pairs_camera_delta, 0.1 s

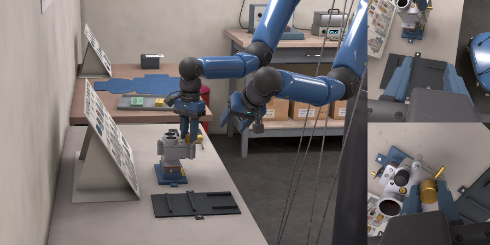R 17 44 1892, -2 95 30, 79 20 -58, 27. L 140 3 1655, -33 48 81, 94 21 26, 50. Base. Camera 746, 2 -95 -30

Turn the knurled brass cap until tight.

R: position x=+0 y=+0 z=+0 rotation rx=+0.0 ry=-0.1 rz=-0.1 grip=+15 | L: position x=+0 y=+0 z=+0 | base forward=+0 left=+0 turn_left=+0.0
